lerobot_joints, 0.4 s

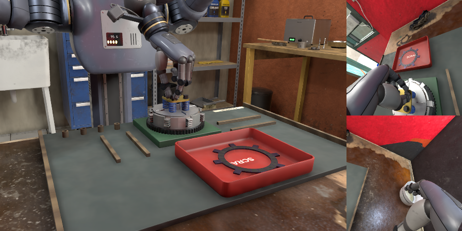R joints 111 70 -72 117 -102 106 -117, 461 -346 297, 0 0 -100, 92 -39 0, 96, tips 15 -12 123, 21 106 124, 4 106 125, -13 107 122, -28 104 102. L joints 122 9 -117 113 85 -84 133, 468 26 108, 0 0 -100, -84 -55 0, 0, tips 15 -36 124, 16 -56 125, 6 -44 68, -10 -40 60, -21 -39 55. Torso joints 519. Camera 1061 -232 268, -87 38 -31, 40 92 2
{"right_j1.pos": 111.0, "right_j2.pos": 69.6, "right_j3.pos": -71.9, "right_j4.pos": 116.6, "right_j5.pos": -101.7, "right_j6.pos": 106.2, "right_j7.pos": -117.3, "right_grip.pos": 100, "right_thumb_x.pos": 15.0, "right_thumb_y.pos": -12.0, "right_thumb_z.pos": 123.1, "right_index_x.pos": 21.1, "right_index_y.pos": 105.6, "right_index_z.pos": 124.2, "right_middle_x.pos": 4.0, "right_middle_y.pos": 106.3, "right_middle_z.pos": 125.3, "right_ring_x.pos": -12.5, "right_ring_y.pos": 106.7, "right_ring_z.pos": 121.6, "right_little_x.pos": -28.1, "right_little_y.pos": 104.4, "right_little_z.pos": 102.2, "left_j1.pos": 122.4, "left_j2.pos": 8.5, "left_j3.pos": -116.8, "left_j4.pos": 112.7, "left_j5.pos": 84.5, "left_j6.pos": -83.7, "left_j7.pos": 132.6, "left_grip.pos": 0, "left_thumb_x.pos": 14.7, "left_thumb_y.pos": -35.7, "left_thumb_z.pos": 123.9, "left_index_x.pos": 16.2, "left_index_y.pos": -55.5, "left_index_z.pos": 124.9, "left_middle_x.pos": 6.3, "left_middle_y.pos": -44.1, "left_middle_z.pos": 68.4, "left_ring_x.pos": -9.7, "left_ring_y.pos": -39.9, "left_ring_z.pos": 60.4, "left_little_x.pos": -20.9, "left_little_y.pos": -39.5, "left_little_z.pos": 54.8, "t1.pos": 518.8}

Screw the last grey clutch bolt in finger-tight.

{"right_j1.pos": 110.9, "right_j2.pos": 69.6, "right_j3.pos": -71.9, "right_j4.pos": 116.7, "right_j5.pos": -101.7, "right_j6.pos": 106.1, "right_j7.pos": -117.2, "right_grip.pos": 100, "right_thumb_x.pos": 14.9, "right_thumb_y.pos": -12.0, "right_thumb_z.pos": 123.1, "right_index_x.pos": 21.1, "right_index_y.pos": 105.6, "right_index_z.pos": 124.2, "right_middle_x.pos": 3.9, "right_middle_y.pos": 106.3, "right_middle_z.pos": 125.3, "right_ring_x.pos": -12.6, "right_ring_y.pos": 106.7, "right_ring_z.pos": 121.6, "right_little_x.pos": -28.2, "right_little_y.pos": 104.3, "right_little_z.pos": 102.2, "left_j1.pos": 122.7, "left_j2.pos": 25.1, "left_j3.pos": -119.7, "left_j4.pos": 122.9, "left_j5.pos": 67.2, "left_j6.pos": -55.8, "left_j7.pos": 90.1, "left_grip.pos": 0, "left_thumb_x.pos": 16.1, "left_thumb_y.pos": -50.0, "left_thumb_z.pos": 119.2, "left_index_x.pos": 17.9, "left_index_y.pos": -43.9, "left_index_z.pos": 120.6, "left_middle_x.pos": 6.3, "left_middle_y.pos": -44.1, "left_middle_z.pos": 65.8, "left_ring_x.pos": -9.7, "left_ring_y.pos": -40.9, "left_ring_z.pos": 57.0, "left_little_x.pos": -21.1, "left_little_y.pos": -40.5, "left_little_z.pos": 52.4, "t1.pos": 519.5}
